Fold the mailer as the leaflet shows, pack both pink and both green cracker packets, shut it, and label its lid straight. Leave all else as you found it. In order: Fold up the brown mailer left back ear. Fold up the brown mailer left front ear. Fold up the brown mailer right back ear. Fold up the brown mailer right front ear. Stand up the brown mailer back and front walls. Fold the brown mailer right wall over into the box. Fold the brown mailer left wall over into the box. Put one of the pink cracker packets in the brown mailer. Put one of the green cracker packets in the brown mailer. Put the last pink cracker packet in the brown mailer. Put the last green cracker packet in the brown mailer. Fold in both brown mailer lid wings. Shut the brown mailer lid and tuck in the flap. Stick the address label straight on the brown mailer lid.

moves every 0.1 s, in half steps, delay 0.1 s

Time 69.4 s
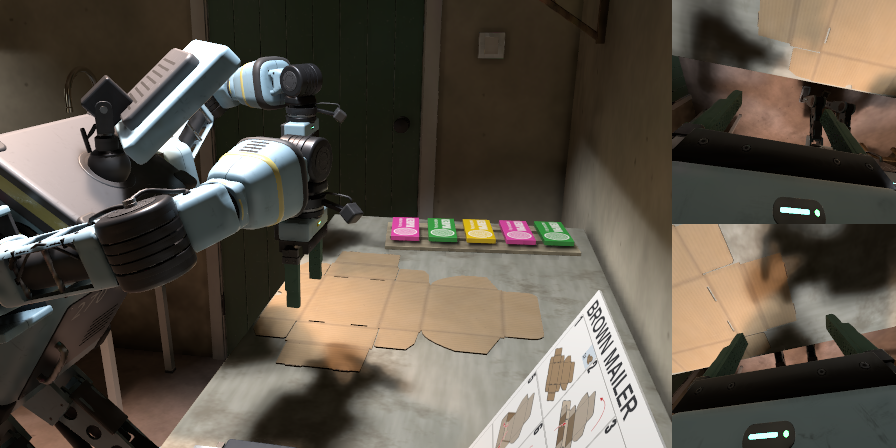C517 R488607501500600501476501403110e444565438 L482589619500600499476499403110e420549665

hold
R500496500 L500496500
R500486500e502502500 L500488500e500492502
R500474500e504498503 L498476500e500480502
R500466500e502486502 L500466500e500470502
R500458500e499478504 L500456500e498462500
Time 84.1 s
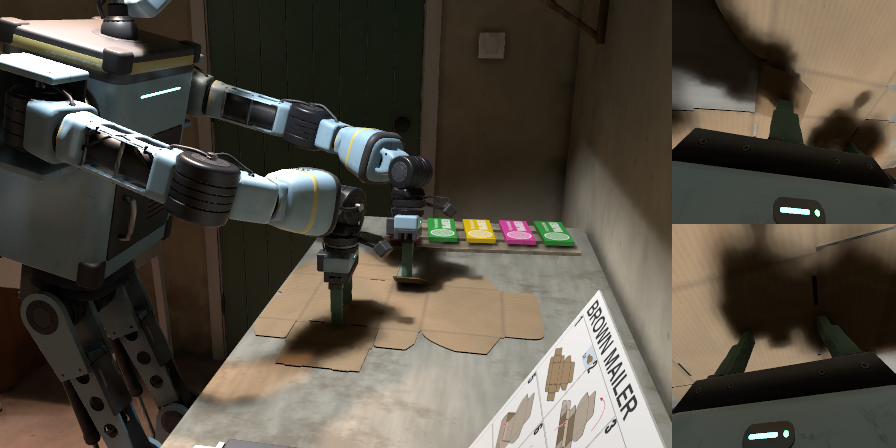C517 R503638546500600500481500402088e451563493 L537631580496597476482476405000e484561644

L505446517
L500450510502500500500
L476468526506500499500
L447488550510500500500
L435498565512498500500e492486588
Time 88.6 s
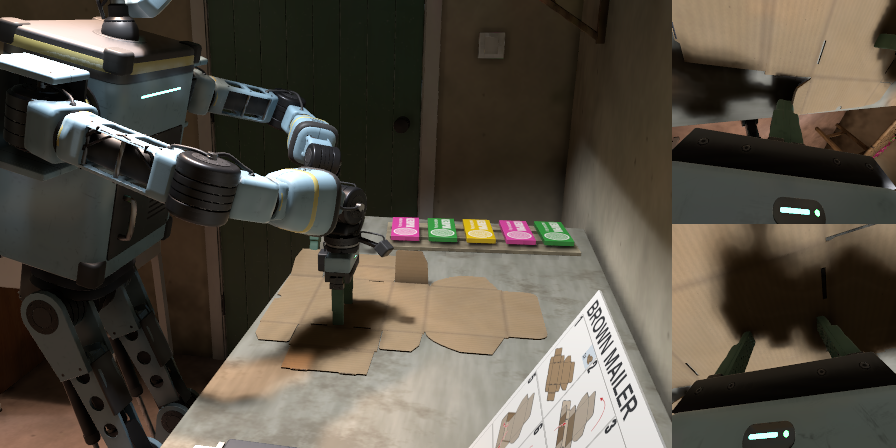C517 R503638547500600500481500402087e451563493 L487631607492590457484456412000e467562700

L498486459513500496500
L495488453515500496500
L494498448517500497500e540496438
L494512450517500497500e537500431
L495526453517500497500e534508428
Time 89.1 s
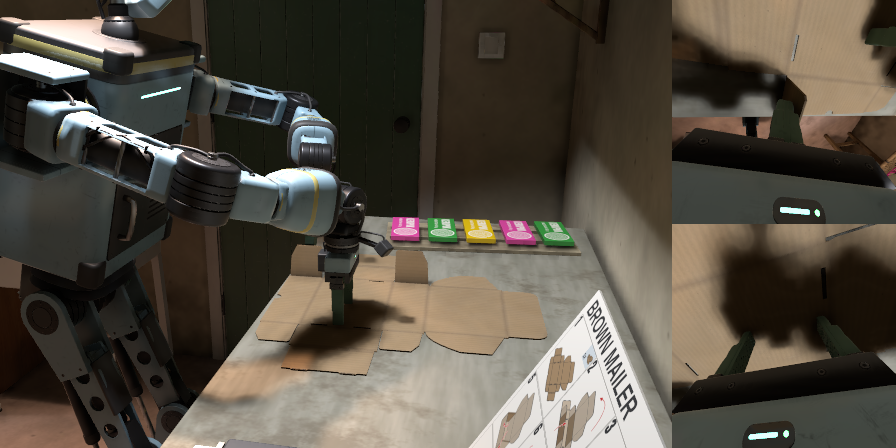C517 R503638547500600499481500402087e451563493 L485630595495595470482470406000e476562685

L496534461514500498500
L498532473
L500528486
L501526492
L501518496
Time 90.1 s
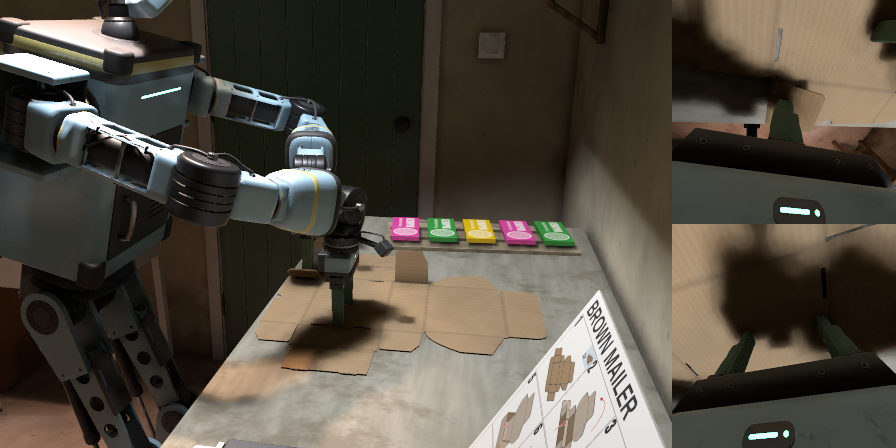C517 R503638547500600500481500402087e451563493 L485631591496597476482476405000e479563679

R494510497 L504446523
R496482497 L504446511
R505458479500500500460 L511456498502512498500
R525442447498500500460 L521478485505538495500e515474472
R535452422498500502460 L528498478507554493500
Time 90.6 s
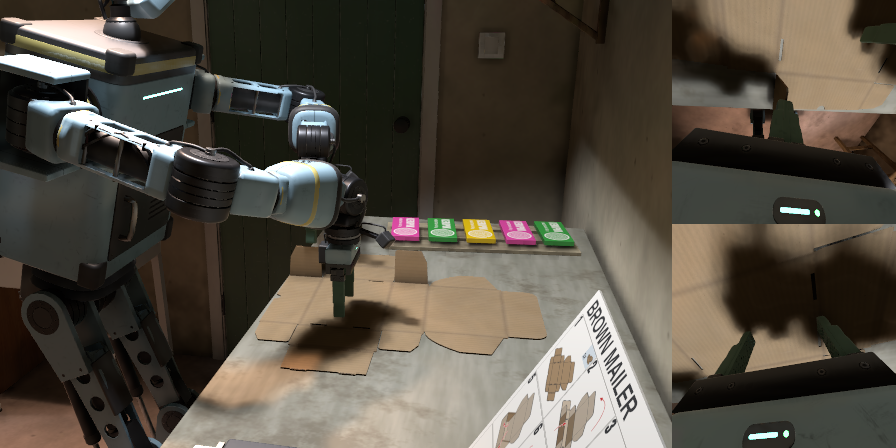C517 R505630541500600499482499402072e450559489 L487619593495597478469477408000e480556680

R542458414496500501460 L534502477509560493500
R544472412496500501460e497476481 L534504479509560493540
R548488413496500501460e501484494 L533502481507560493540
R550506413494500501471 L531502481507560493540
R552518413494500501500 L534500479507560491540
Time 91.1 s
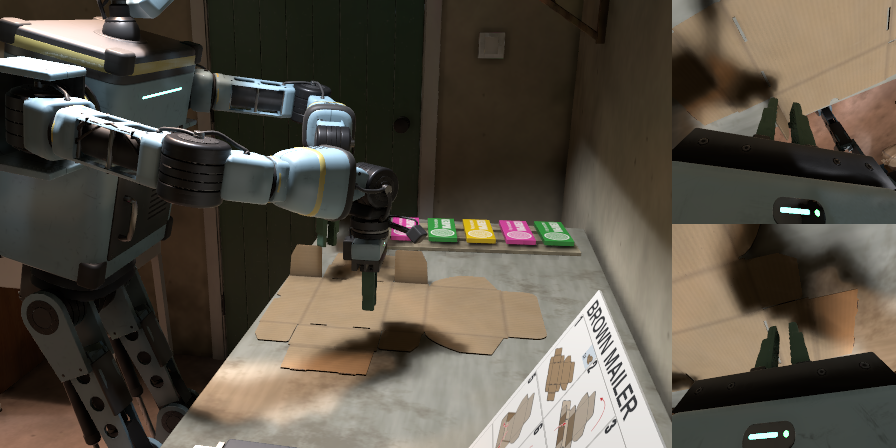C517 R517624516499600495482495402001e449554486 L497619587492599488422486439033e484553667

R539520433 L532504479507558491540
R517512470498500500500 L530508476507558493540
L528514476507560493538e508494453
L524520477507560491500e505496454
R500502500 L522524477507558491500e503504458
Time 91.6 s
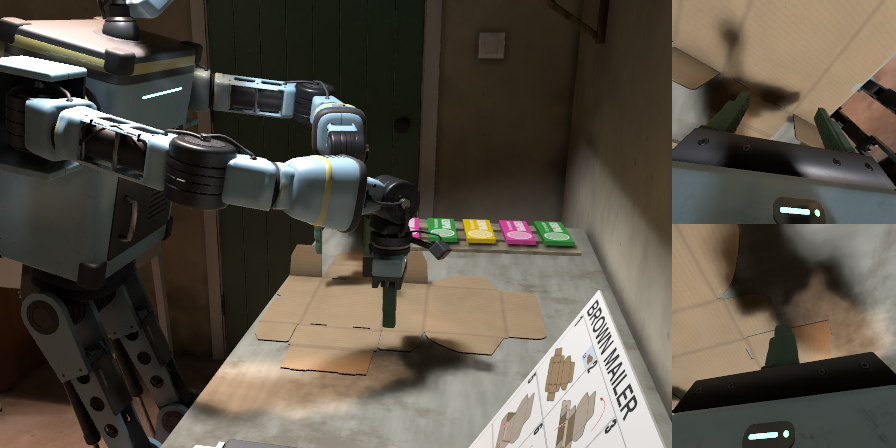C517 R522626508499600493481493402000e451555489 L504621580496600497401496491100e486552654

L516528478507552493500e500508462
L514532478505538495500
L514530478500516498500
L508526485500504500500
L505514495
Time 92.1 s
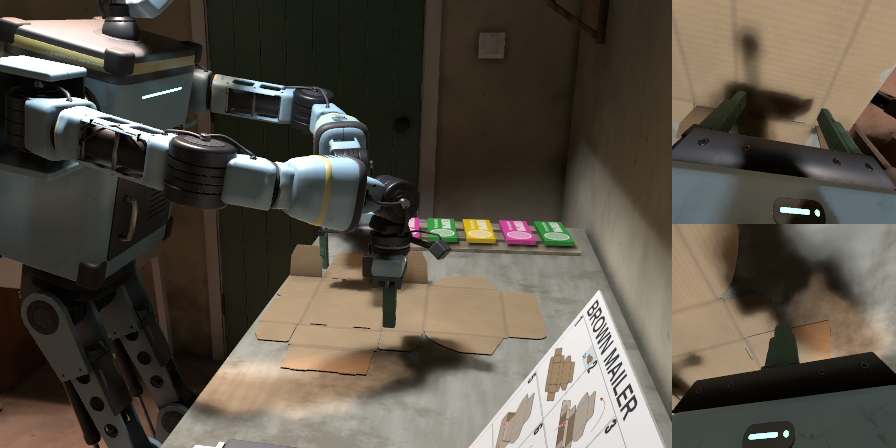C517 R522626508499600493481493402000e451555489 L508629575500600500402500518100e486555645

L502504498
hold
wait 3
R502504502
hold
hold
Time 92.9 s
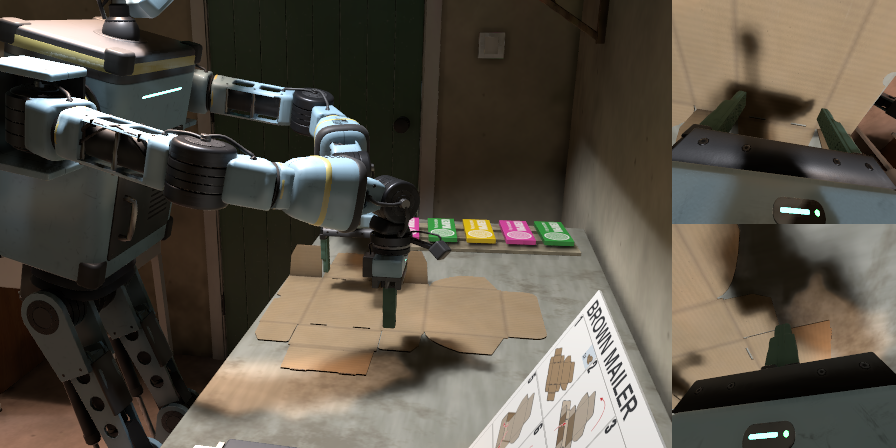C517 R523626508499600493482493402000e451556489 L508629574500600500402500518100e486555645

hold
R503522494500498500500 L495534491500498500500
R506542489 L493562483500496500500
R508552489500498500500 L494556485
R510544489500498500500 L501532494
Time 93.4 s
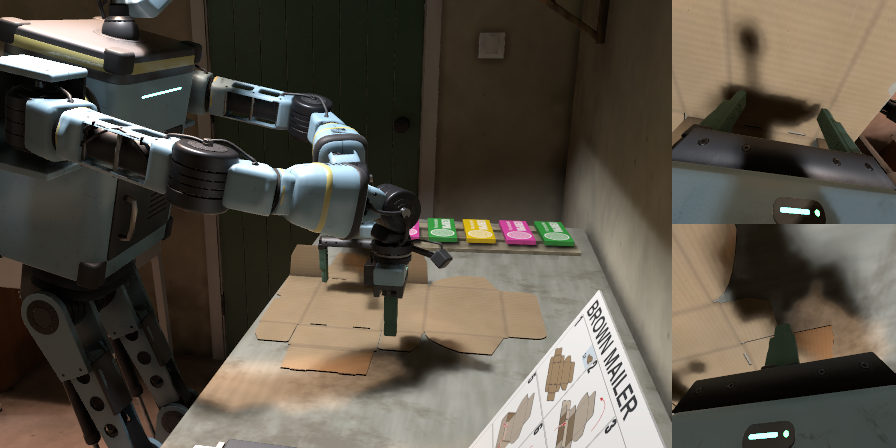C517 R523632506499600493482493402000e451560492 L507638572500600500401500517100e484561641

R503538494500498500500 L500524500
R500530500 L498528502
R503518507 L500530502
R504510511
R505508517
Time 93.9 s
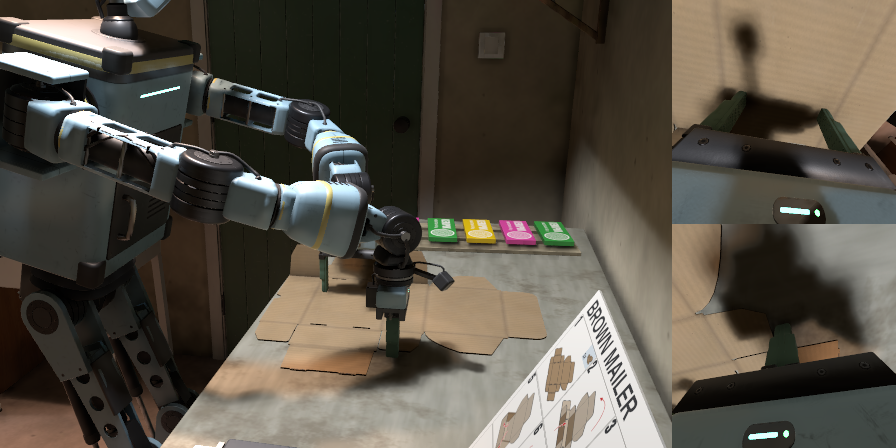C517 R524639506499600493483493402000e452563496 L507640572498600500401498517099e484562640

R507506521
R506502523504500499500
R505496519506500499500
R505490509511500498500
R504484511515498496500
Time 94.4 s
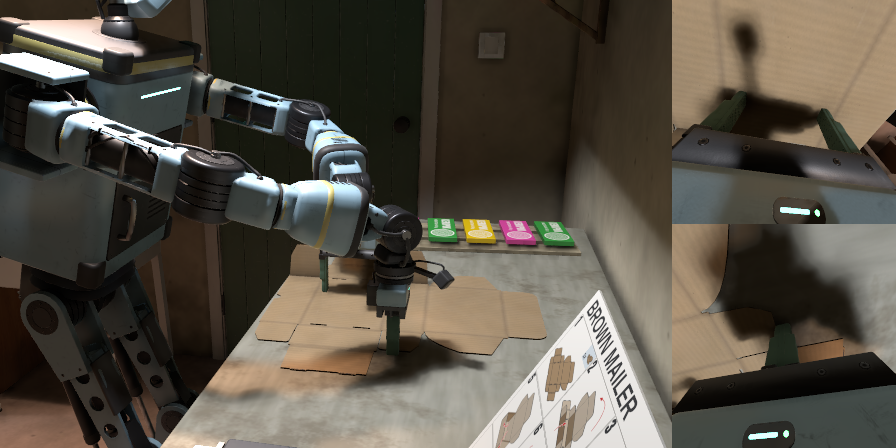C517 R524638507499600494483494402000e452563495 L507640572498600500401498517099e484562640

R506480511521498497500
R506480513529500496500e490492474
R506480515533500495500
R505480517537500494500
R505484519539500494500
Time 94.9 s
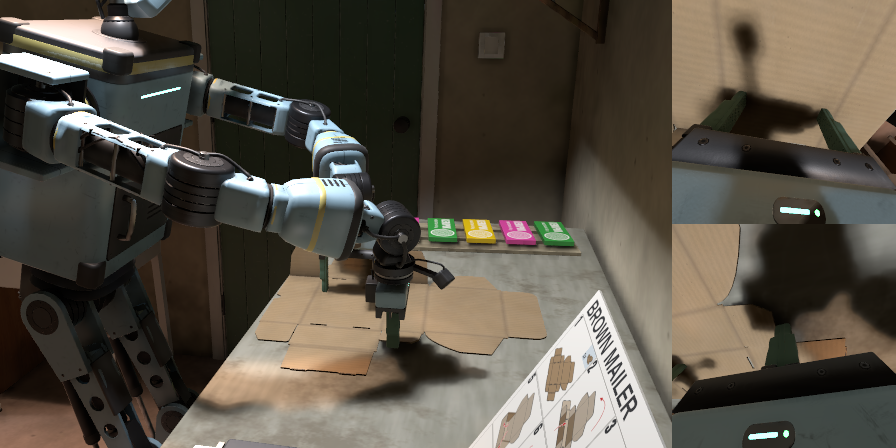C517 R524634508503599517483517403000e448562488 L507640572498600500401498517099e484562640

R507486521537498494500
R508488526533498495500
R507490530529500496500
R507494533519500497500
R507496530
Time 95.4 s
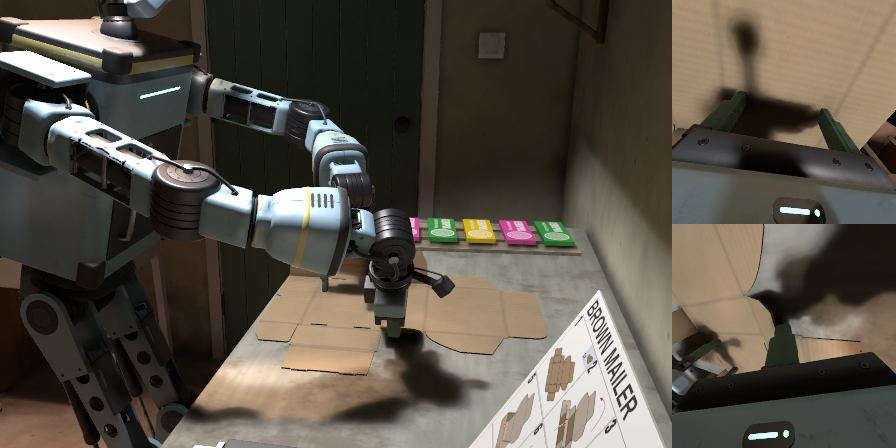C517 R525630513508589545485546412000e446566486 L507640572498600500401498516099e484562640

R506494523496500501500
R506494525489500502500
R508490536488500502500
R509488544488500502500
R511494548486500502500
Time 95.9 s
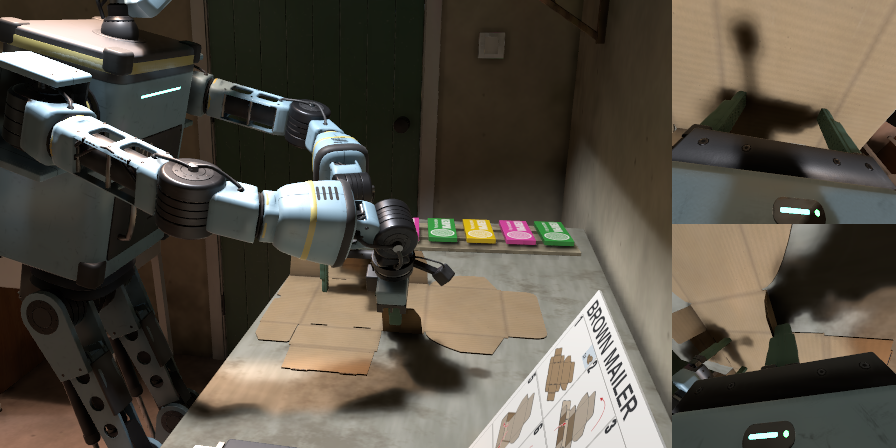C517 R527628521507592539485540409000e448564489 L507640572498600500401498516099e484562640

R511506548483500503500e524484540
R511520548481500503500
R509532544483500503500
R507534532489500502500
R505530519
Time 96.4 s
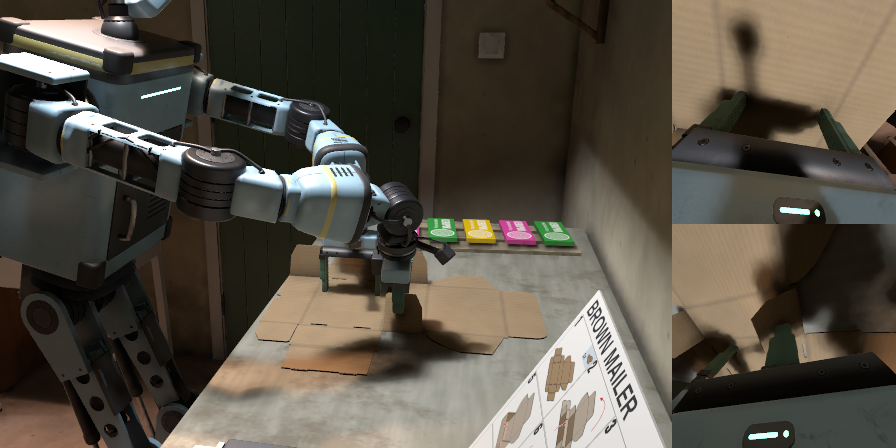C517 R529632534504597524484525404000e454563502 L507640572498600500401498516099e484562640

R504526511
R503524507
R504516503
R502502498
R500478488
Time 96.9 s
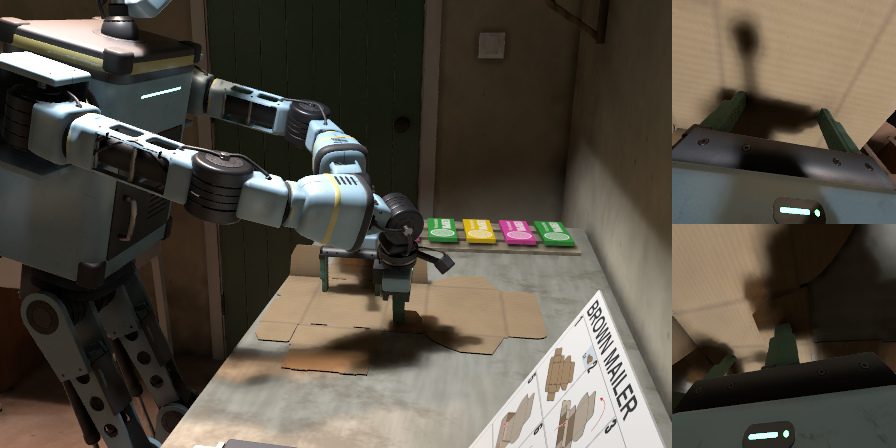C517 R529637537504597524484524404000e454565505 L507640572498600500401498516099e484562640

R500452476
R499442467
R498446471
R501446482
R495450491e496468475
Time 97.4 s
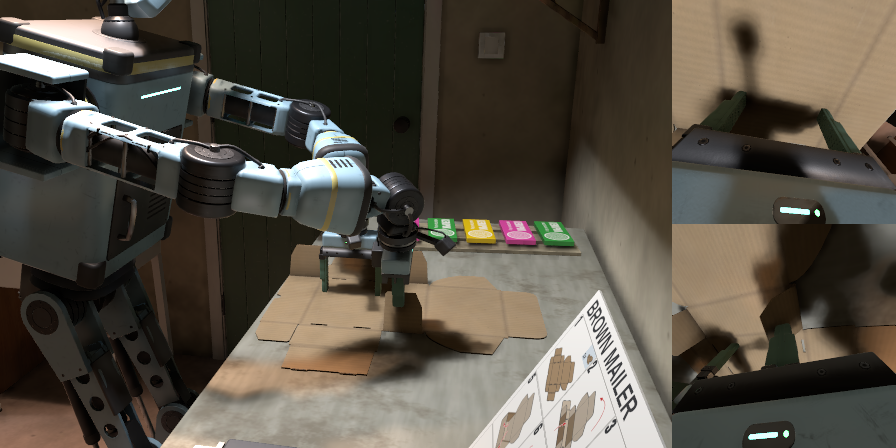C517 R528623530504597524484524404000e453558495 L507640572498600500401498516099e484562640

R466466482496500501500e482472447
R434486469489500502500
R417496461487500504500
R419496461488500502500
R417500464488500502500
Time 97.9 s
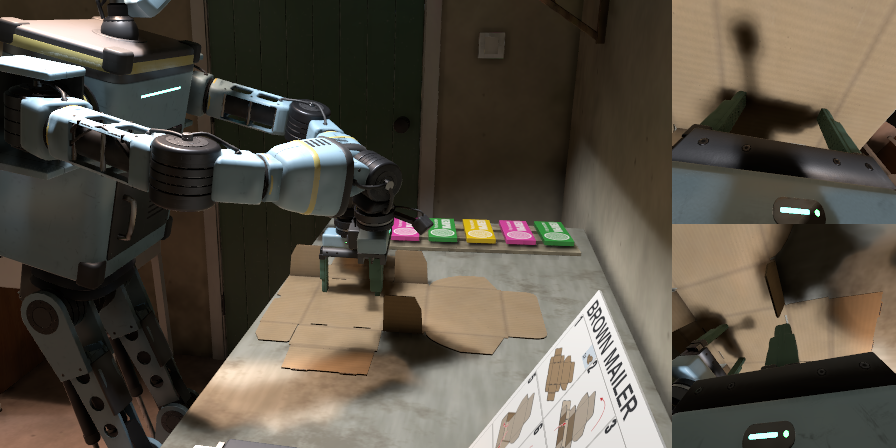C517 R513616524503599516484516403000e443553476 L507640572498600500401498516099e484562640

R416508468487500504500e456488444
R415520474487500504500e461492453
R416528479487500504500e464500462
R418534483487498504500e467506468
R419534485487500504500
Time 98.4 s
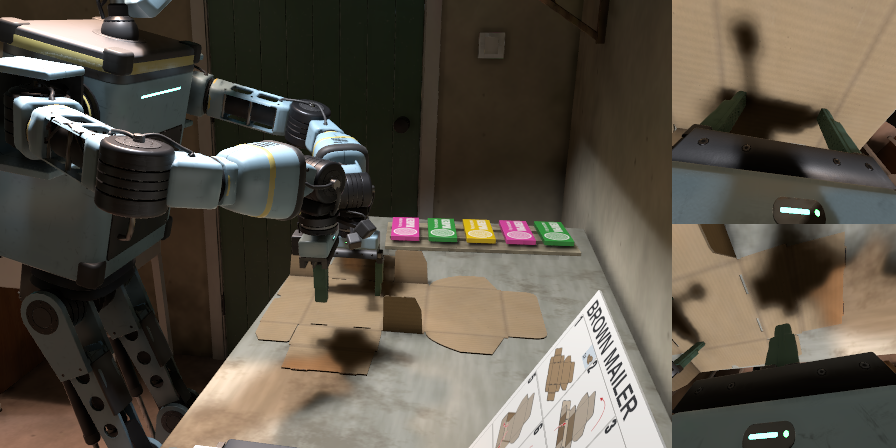C517 R489620517501600503483503401000e431552463 L507640572498600500401498516099e484562640

R417536485487500504500
R423534486487500504500
R455522491
R486508496498500502500
R502502498
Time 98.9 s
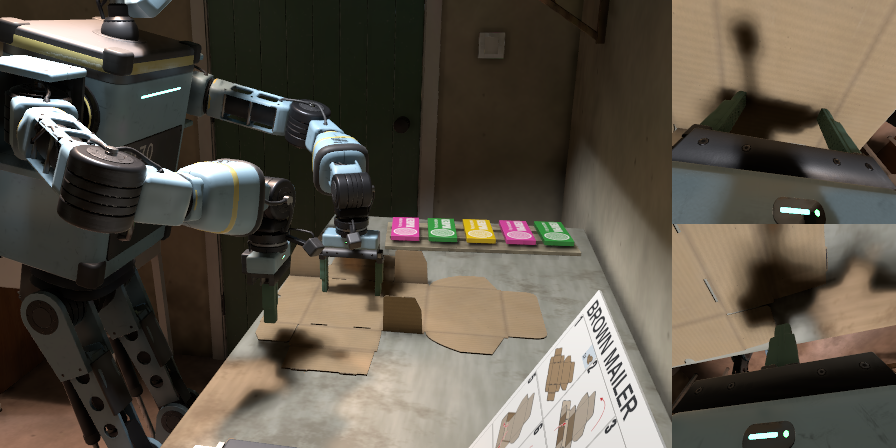C517 R471628514499600494483493402000e425554459 L507640572498600500401498516099e484562640

hold
hold
hold
R504502499
hold
R504502499
